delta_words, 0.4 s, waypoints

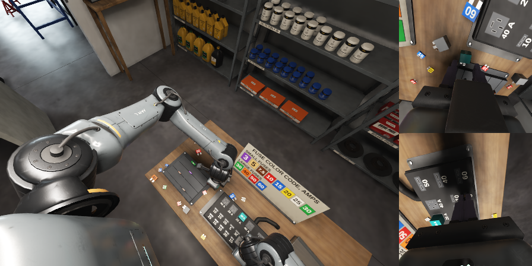R 168 822 -81, 0 100 0, -72 0 -70, 4. L 80 837 179, 0 100 0, -63 0 -78, 39. Base. Camera 894, 0 88 48, 100 0 0

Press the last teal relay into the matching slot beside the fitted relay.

R right 1 down 13 near 2 close 4 L left 1 down 32 away 3 tipaway 0 B500500500
